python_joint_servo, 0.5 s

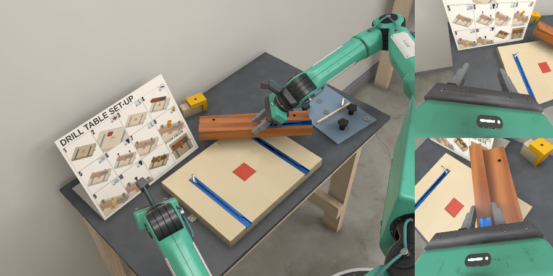R joints 77 70 -91 126 -131 50 49, 570 -269 946, 62 25 -75, 37 -93 -1, 36. L joints 49 36 -34 98 -116 71 -9, 719 184 1019, 53 -52 -67, -71 -70 -2, 70. Torso joints 632. Base. Camera 251 758 2013, 31 -62 -72, -93 -37 -7
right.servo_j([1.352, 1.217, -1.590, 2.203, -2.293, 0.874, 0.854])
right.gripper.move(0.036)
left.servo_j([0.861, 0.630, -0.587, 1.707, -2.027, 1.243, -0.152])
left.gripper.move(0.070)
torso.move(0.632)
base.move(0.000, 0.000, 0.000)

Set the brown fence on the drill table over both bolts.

right.servo_j([1.450, 1.027, -1.664, 1.992, -1.673, 0.686, -0.062])
right.gripper.move(0.000)
left.servo_j([0.859, 0.631, -0.587, 1.709, -2.028, 1.242, -0.152])
